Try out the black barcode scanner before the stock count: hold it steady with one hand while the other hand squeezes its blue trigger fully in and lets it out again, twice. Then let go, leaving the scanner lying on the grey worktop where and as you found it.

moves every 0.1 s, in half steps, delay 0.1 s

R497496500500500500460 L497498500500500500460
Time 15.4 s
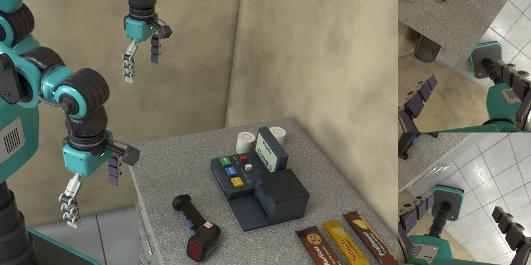C538 R454662392500600500456500410116e368553432 L466651504500600500455500411116e374543528

R509502508500504500460 L504506493497504497460
R528508519502508501460 L513518479493508496460
R555518537503516503461 L527538463487516491468
R582528552503524503500 L540558445481522489500
R599536562505530504500 L549570434476526485500
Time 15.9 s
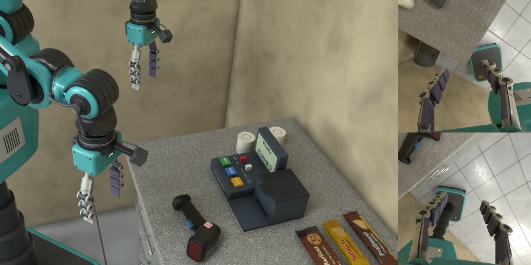C538 R459664395499600501451500413071e371555432 L469654500502600496451498413071e377543527

R607540569505532504500 L551578425475528483500
R607544569505534504500 L550580424473530482500
R604548569505534504500 L548580423473530482500
R604552569505534504500 L547580424473532482500
R604556569505534504500 L547582424473532482500
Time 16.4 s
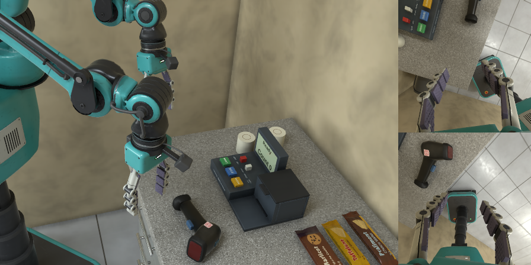C538 R478671407496600503435500424071e387566432 L478669487510598480436491424071e393546522

R601562569505532504500 L546584426472532484500
R596568567505534504500 L544586425472530484500
R590578564506534502500 L541586425472530484500
R582586561506534502500 L539586425473530482500
R568584553504530501500 L532580432475528483500
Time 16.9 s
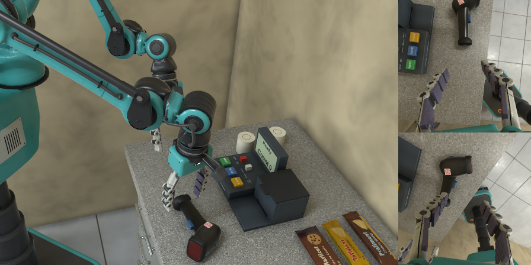C538 R499686421494599508418499443071e404584435 L489688471514590459419487443071e414556516

R551576542503524503500 L524568444478524486500
R530554529502518501500 L514546462485516490500
R514530515 L506524478
L499508492497504497500
hold
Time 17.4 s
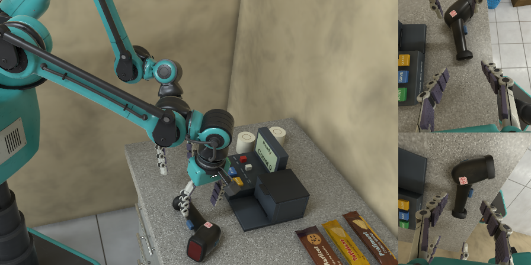C538 R508699428493599510411498455071e412601437 L493699462515583447412487455071e429569512

R497498500501500498500
hold
hold
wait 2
R494492498 L496492499
hold
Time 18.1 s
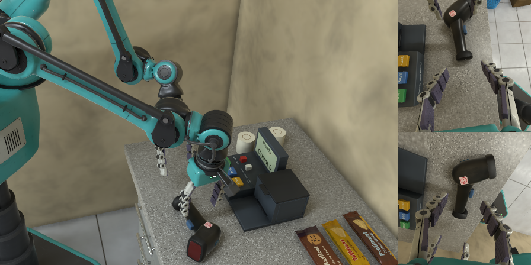C538 R508699428494599511411499455071e413601437 L493699462515583447411487456071e430569512

hold
L497494497
L497496497
hold
hold
R496514502 L501516487
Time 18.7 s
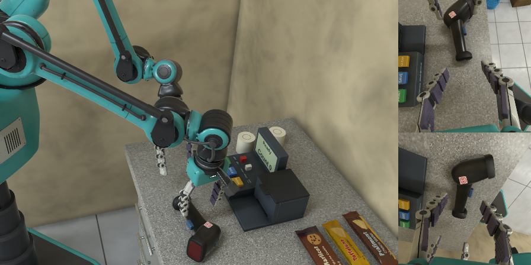C538 R508698428494599511411499455071e412601437 L493699462515583447411487456071e430569512

R496536505 L505536476
R496566507 L511566457
R498584509 L516584445
R496584507 L515584446
R496568507 L511570454
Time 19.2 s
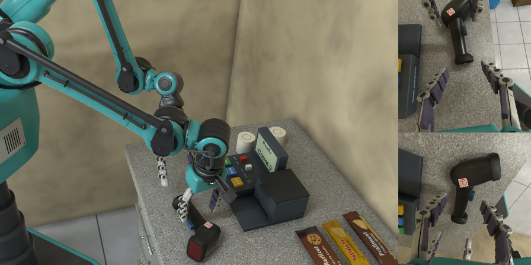C538 R508707429494599511411499455071e414605437 L495707457515583447411487456071e435576508

R495542506500500497500 L505544470
hold
hold
R497500500500500500500
hold
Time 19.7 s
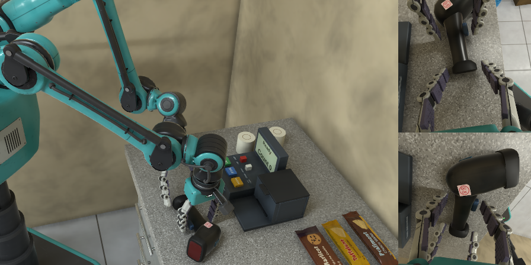C538 R508716430495599511411500455071e415610437 L496717451515583447411487456071e440585503

hold
L497498500498500499462
R496496499
hold
hold
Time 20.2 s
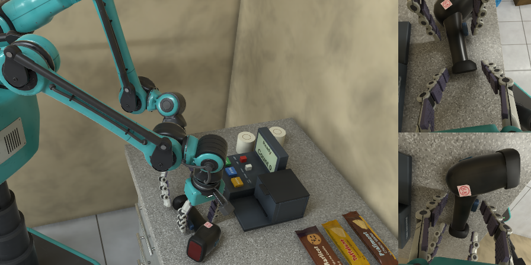C538 R508716430494599511411500455071e415611437 L496717451515583446411487456071e440585503

L498496499
R498496499
hold
hold
hold
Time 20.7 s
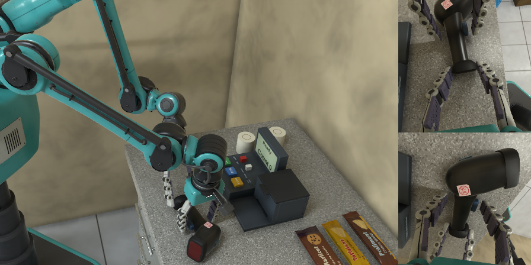C538 R508716430494599511411500455071e415611437 L496717451515583446411487456051e440585503

hold
R497496500500500500460
hold
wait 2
L497496500501500498500
hold
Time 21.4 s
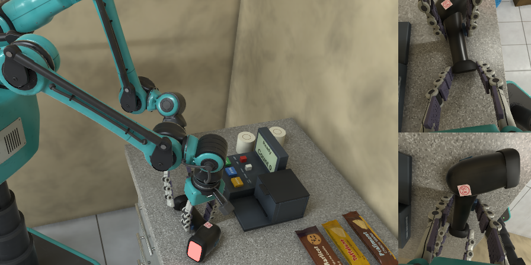C538 R508716430494599511411500455046e415611437 L496717451515583446411487456051e440585503

hold
hold
R497498500500500500525
hold
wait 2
R497496497
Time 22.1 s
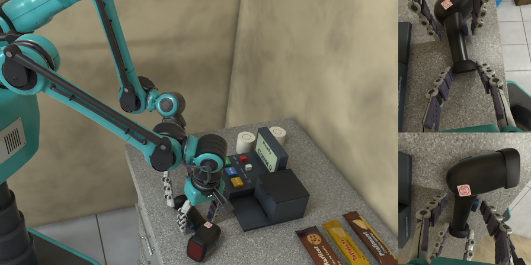C538 R508716430494599511411500455071e415611437 L496717451515583446411488456051e440585503

hold
hold
hold
R497496500
hold
hold
hold
R497496500500500500460
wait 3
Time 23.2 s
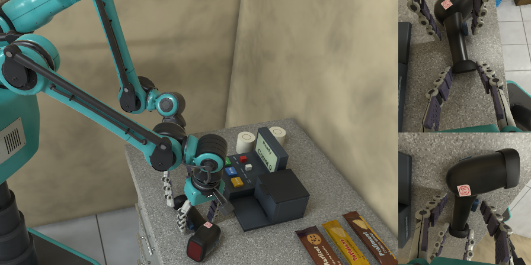C538 R507716430494599511411500455071e415611437 L496717451515583446411488456051e440585503

hold
hold
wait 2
R498498499500500500525
hold
hold
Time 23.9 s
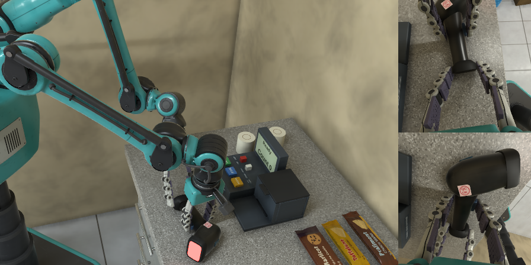C538 R507716430494599511411499455047e415611437 L496717451515583446411488456051e440585503

hold
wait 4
L498496499500500500520
hold
hold
hold
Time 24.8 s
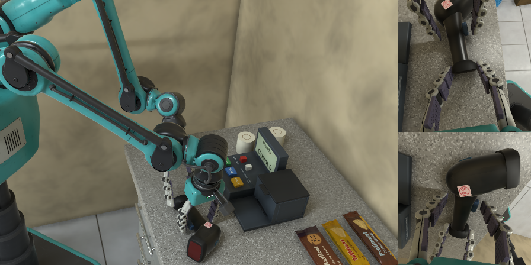C538 R508716430494599511411499455071e416611437 L496717451515583446411488456052e440585503

hold
hold
R496486499 L495488506
R497470497 L491472516
R497444495 L488446532
R497420492 L481422547
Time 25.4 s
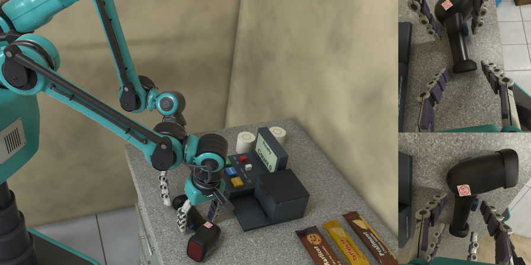C538 R508715430494599511411499455071e415610437 L496716452515583446411488456071e439584503

R494402492 L477406557
R489394491 L472396563
R484392491 L466394563
R477394493 L462394562
R470404495 L460404555
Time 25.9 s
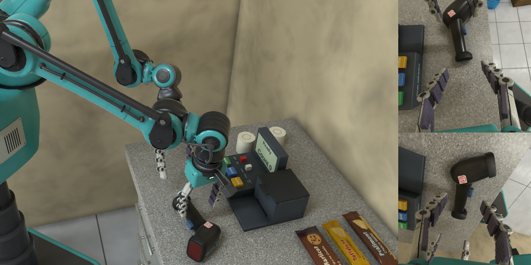C538 R507698429494599511411499455071e412599437 L492699462515583447411488456071e429569512

R466422500 L461420545
R469446499 L467444532
R479468500 L478466516
hold
hold
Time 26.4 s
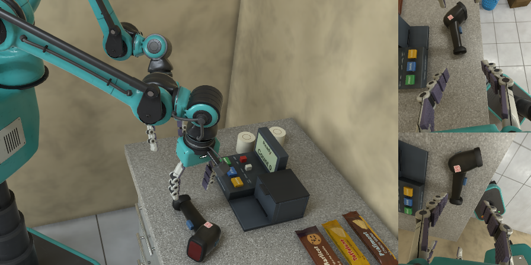C538 R502684428494599511411500455071e406587437 L485685471515583447411488456071e417557518

hold
L497496500
hold
hold
hold
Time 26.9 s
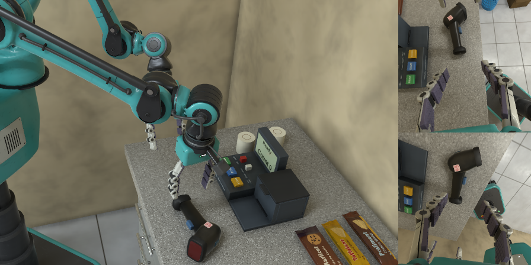C538 R501684428494599511411499455071e406586437 L485684471515583446411488456071e416557519

hold
hold
hold
hold
hold
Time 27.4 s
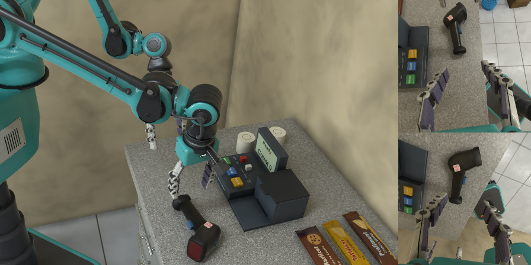C538 R501684428494599511411499455071e406586437 L485684471515583446411488456071e416557519

hold
hold
hold
hold
hold
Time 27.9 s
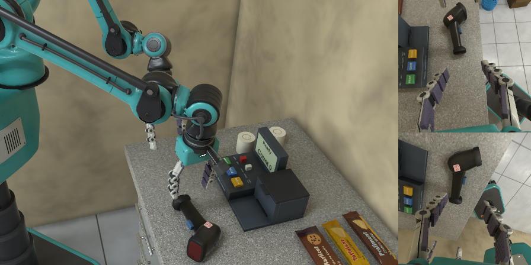C538 R501684428494599511411499455071e406586437 L485684471515583446411488456071e416557519

done
